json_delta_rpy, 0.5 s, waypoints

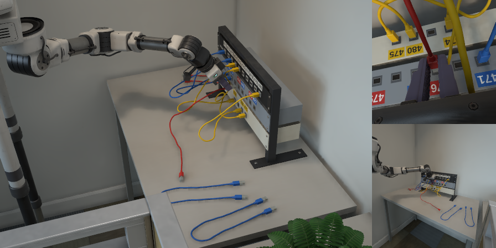R 889 -22 172, 60 -2 -80, 3 100 0, 12. Base. Camera 298 -1448 1111, 23 78 -58, 95 -31 -4

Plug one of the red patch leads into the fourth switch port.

{"arm": {"position": {"x": 17.3, "y": -1.5, "z": -4.9}, "rotation": {"roll": -0.2, "pitch": -0.4, "yaw": 0.0}, "grip": 0.00}}
